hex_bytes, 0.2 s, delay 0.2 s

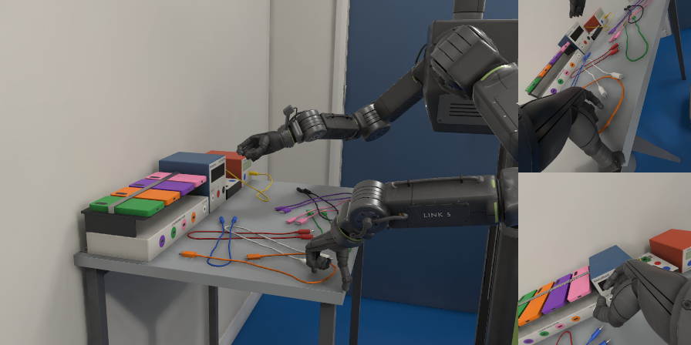R -41 272 1293, -64 46 -61, -67 6 74, 6, tips 14 26 91, 15 53 92, 6 37 62, -8 34 55, -18 33 50. L 137 426 890, -2 100 3, 59 3 -80, 53, tips 11 8 99, 13 -78 101, 5 -36 62, -8 -34 56, -18 -33 50. Base. Camera 1255, 0 24 97, 100 -1 0

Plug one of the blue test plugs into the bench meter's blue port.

800800800800800800EC08008008008008008008008008008008008008008008007FD8027E580080080071A800800800800800800800800800800800800800800800800800800
